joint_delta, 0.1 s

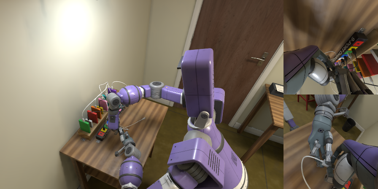R joints 103 19 -77 74 91 -85 -51, 524 -28 119, 2 -33 -94, -26 91 -32, 4, tips 20 33 107, 19 60 108, 7 45 63, -10 43 56. L joints 67 43 -75 117 1 -27 -114, 503 -28 126, 74 -63 26, -2 36 93, 2, tips 16 -39 123, 26 -55 125, 7 -58 123, -10 -43 56. Torso joints 401. Base. Camera 179 590 1049, 24 -71 -66, -92 -38 8

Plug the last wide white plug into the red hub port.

R500500500500500501500502t500499500i502502500m500499500r500500500 L499500500501499499500498t503476489i495516493m499510495r500500500
